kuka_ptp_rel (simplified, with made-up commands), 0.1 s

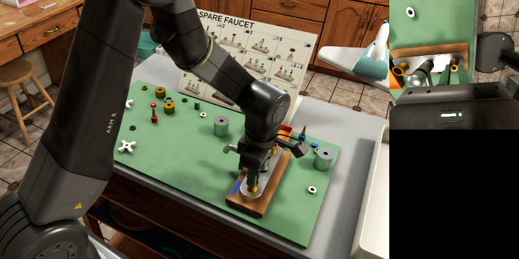R joints 16 40 96 0 44 70, 479 -189 94, 0 0 -100, -100 -7 0, 18. Torso joints 491. Base. Camera -39 -360 715, 63 41 -66, 55 -84 0

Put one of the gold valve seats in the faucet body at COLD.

GRIP(32.8)
